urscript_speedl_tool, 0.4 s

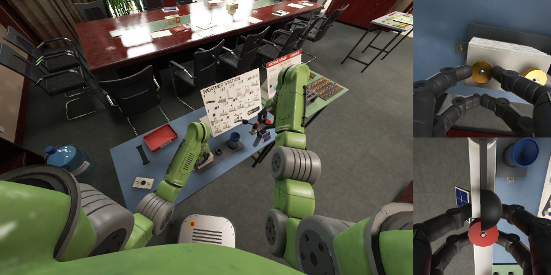R 299 528 442, 0 100 0, -55 0 84, 16, tips 19 -15 145, 18 17 146, -18 17 145, -18 -16 145. L -34 684 319, 0 100 0, 75 0 66, 19, tips 19 17 146, 18 -19 147, -18 -7 142, -18 4 142. Base. Camera 801, 0 83 56, 100 0 0

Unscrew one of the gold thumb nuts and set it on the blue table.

speedl(in_tool([0.000, 0.000, 0.000, 0.00, 0.00, 0.00]), a=5) # right
rq_move(251) # right
set_thumb([0.000, 0.000, 0.000]) # right
set_index([0.000, 0.000, -0.003]) # right
set_middle([0.000, 0.000, 0.000]) # right
set_ring([0.000, 0.000, 0.000]) # right
speedl(in_tool([0.017, 0.035, 0.000, 0.00, 0.01, -2.21]), a=5) # left
rq_move(246) # left
set_thumb([0.000, 0.000, 0.000]) # left
set_index([0.000, 0.000, 0.000]) # left
set_middle([0.000, 0.000, 0.000]) # left
set_ring([0.000, 0.000, 0.000]) # left
set_base([0.000, 0.000, 0.000])
